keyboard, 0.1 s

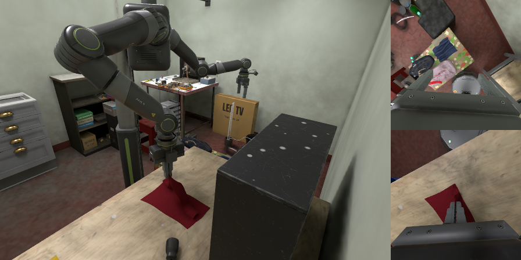R -87 462 587, -1 100 0, 84 0 54, 2. L 336 388 1404, 0 100 0, 13 0 -99, 110. Camera 534, 1 44 90, 100 -3 0

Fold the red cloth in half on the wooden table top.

R> a3 f2 s3 q2 x2
